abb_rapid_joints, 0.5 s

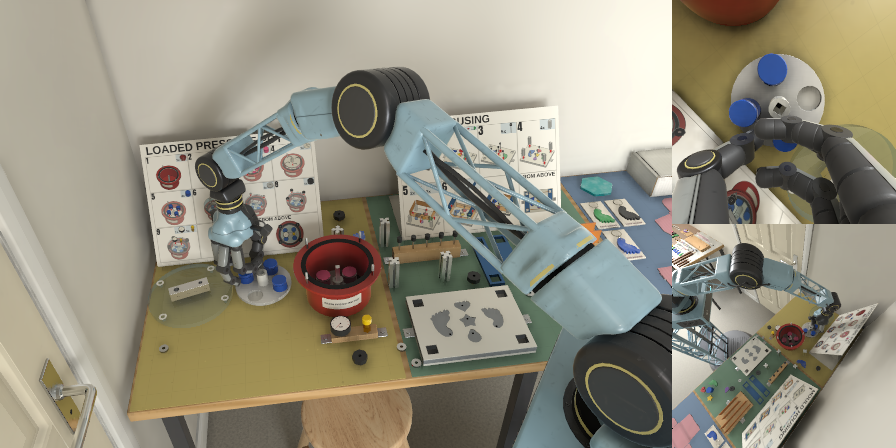R joints 20 67 17 63 -16 58 -93, 876 -157 35, -10 6 -99, 1 100 6, 48, tips 0 -38 175, 30 -20 143, 0 34 178, -30 -20 143. Torso joints 560. Camera 137 536 974, 43 -64 -64, -85 -53 -4
MoveAbsJ [20.2,67.0,17.3,62.8,-16.3,58.4,-92.7], vmax, fine, tool0;
g_MoveTo 48.4;
Set_thumb [0.0,-38.1,175.2];
Set_index [30.3,-20.5,143.3];
Set_middle [0.0,33.7,177.8];
Set_ring [-30.3,-20.5,143.0];
Set_torso [559.6];

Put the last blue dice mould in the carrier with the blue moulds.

g_MoveTo 44.4;
Set_thumb [0.0,-35.8,176.3];
Set_index [30.3,-20.3,142.6];
Set_middle [0.0,32.7,177.8];
Set_ring [-30.3,-20.7,142.6];
